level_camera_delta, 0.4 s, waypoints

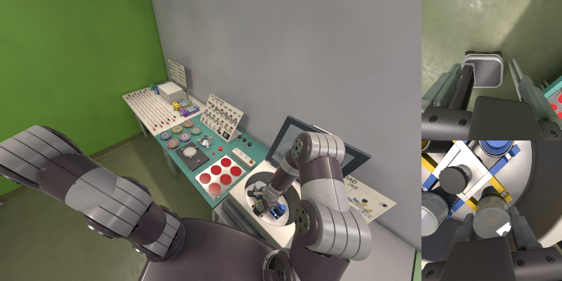R 270 768 257, 0 100 0, 12 0 -99, 54. L -424 666 202, -1 100 0, 43 0 90, 94. Base. Camera 1732, 0 73 68, 100 0 0

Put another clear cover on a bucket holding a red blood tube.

R501502499500602500495 L500500501
